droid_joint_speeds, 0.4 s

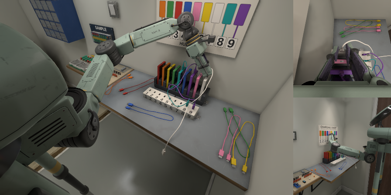R joints -35 101 76 80 -124 -77 -139, 792 -211 190, 1 -61 -79, -100 -1 0, 21. Torso joints 584. Base. Camera 168 -330 534, 58 47 -66, 60 -80 -4

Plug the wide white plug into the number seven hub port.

[-0.07, 0.18, -0.05, -0.11, -0.10, -0.24, 0.04, 0.83, 0.003, 0.000, 0.000, 0.000]
